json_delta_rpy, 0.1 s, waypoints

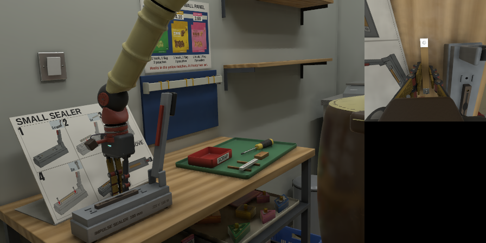R 585 420 23, -1 -1 -100, -93 -37 1, 19. Camera -318 636 380, 90 -41 -17, -42 -90 -5

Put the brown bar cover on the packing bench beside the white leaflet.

{"arm": {"position": {"x": -0.4, "y": 0.1, "z": -0.6}, "rotation": {"roll": 0.2, "pitch": -0.4, "yaw": -0.2}, "grip": 0.26}}
